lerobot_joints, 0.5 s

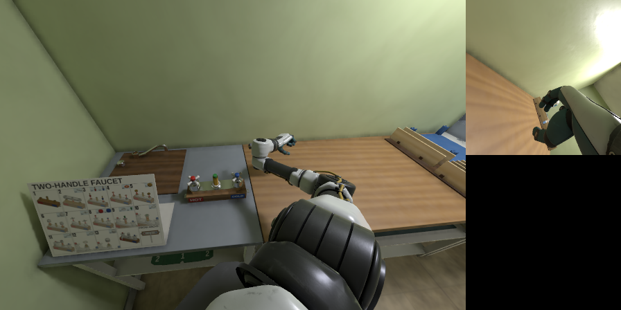R joints -11 58 85 -15 -98 75, 240 -727 173, -49 -53 -69, 18 -84 51, 40, tips 15 19 124, 24 75 125, 6 74 125, -10 41 66, -21 39 59. Torso joints 440. Base. Head -48 42. Camera 43 -70 689, 50 -55 -67, -74 -67 0
{"j1.pos": -10.8, "j2.pos": 57.8, "j3.pos": 84.7, "j4.pos": -14.7, "j5.pos": -98.4, "j6.pos": 75.0, "grip.pos": 42, "thumb_x.pos": 14.9, "thumb_y.pos": 19.3, "thumb_z.pos": 124.0, "index_x.pos": 23.6, "index_y.pos": 74.5, "index_z.pos": 125.0, "middle_x.pos": 6.5, "middle_y.pos": 73.9, "middle_z.pos": 125.1, "ring_x.pos": -9.9, "ring_y.pos": 40.6, "ring_z.pos": 65.8, "little_x.pos": -20.9, "little_y.pos": 38.8, "little_z.pos": 59.3, "t1.pos": 439.8, "forward.pos": 0.0, "left.pos": 0.0, "turn_left.pos": 0.0, "pan.pos": -48.0, "tilt.pos": 42.0}

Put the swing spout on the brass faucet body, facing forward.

{"j1.pos": -10.2, "j2.pos": 57.4, "j3.pos": 84.6, "j4.pos": -15.4, "j5.pos": -98.5, "j6.pos": 74.3, "grip.pos": 42, "thumb_x.pos": 15.0, "thumb_y.pos": 19.3, "thumb_z.pos": 123.9, "index_x.pos": 23.7, "index_y.pos": 74.4, "index_z.pos": 125.0, "middle_x.pos": 6.5, "middle_y.pos": 73.8, "middle_z.pos": 125.1, "ring_x.pos": -10.0, "ring_y.pos": 40.6, "ring_z.pos": 66.0, "little_x.pos": -21.4, "little_y.pos": 39.7, "little_z.pos": 59.0, "t1.pos": 439.8, "forward.pos": 65.4, "left.pos": 14.9, "turn_left.pos": 11.0, "pan.pos": -47.8, "tilt.pos": 42.0}
